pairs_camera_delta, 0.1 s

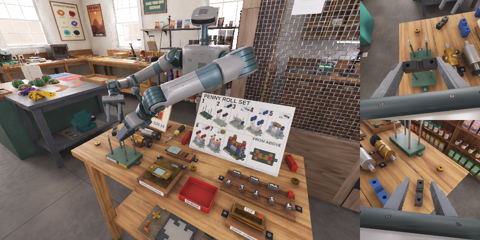R -405 0 998, 16 89 -42, -98 10 -17, 52. L -233 55 716, -59 48 65, 51 -40 76, 80. Base. Camera 538, -1 -89 -46

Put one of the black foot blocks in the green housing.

R: position x=+0 y=+0 z=+0 | L: position x=+2 y=+17 z=+7 rotation rx=+0.0 ry=-0.1 rz=+0.0 grip=-10
